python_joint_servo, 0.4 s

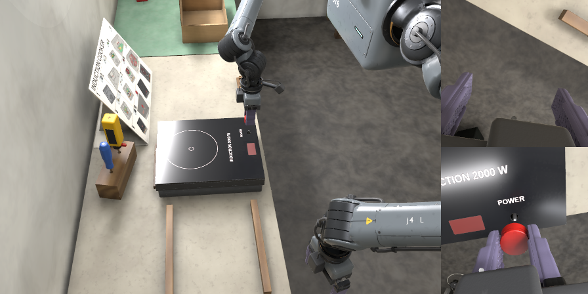R joints 26 46 -70 116 -78 -49 152, 248 -196 928, 0 0 -100, -12 -99 0, 31. L joints 26 85 -75 123 -48 -28 126, 220 401 967, 0 0 -100, 17 -98 0, 94. Torso joints 632. Base. Camera 536 810 1900, -13 -67 -73, -98 19 0
right.servo_j([0.459, 0.811, -1.219, 2.022, -1.354, -0.854, 2.661])
right.gripper.move(0.031)
left.servo_j([0.460, 1.486, -1.313, 2.144, -0.840, -0.492, 2.201])
left.gripper.move(0.094)
torso.move(0.632)
base.move(0.000, 0.000, 0.000)

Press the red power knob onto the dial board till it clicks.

right.servo_j([0.419, 0.797, -1.233, 1.928, -1.220, -0.864, 2.517])
right.gripper.move(0.000)
